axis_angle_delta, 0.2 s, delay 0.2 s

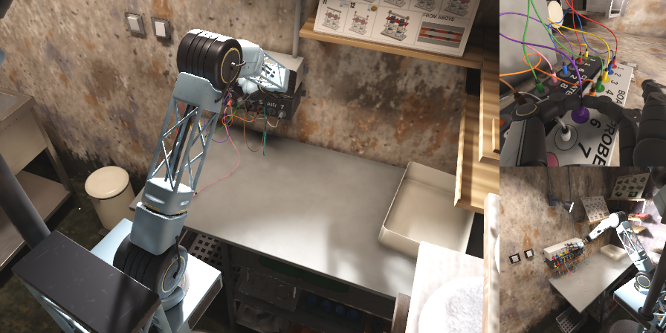R 811 253 350, 21 86 -46, -8 49 87, 1, tips 0 -15 158, 30 108 169, 0 9 160, -30 108 170. Base. Camera -249 -486 1239, 59 37 -72, 52 -85 -2

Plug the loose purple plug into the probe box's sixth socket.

position: 0.5 -0.5 0.2; rotation: -0.26 -0.86 -0.43 0.1; gripper: 0.0; thumb: 0.0 1.2 -0.6; index: 0.0 -0.9 0.5; middle: 0.0 -1.7 -1.1; ring: 0.0 -1.0 0.5
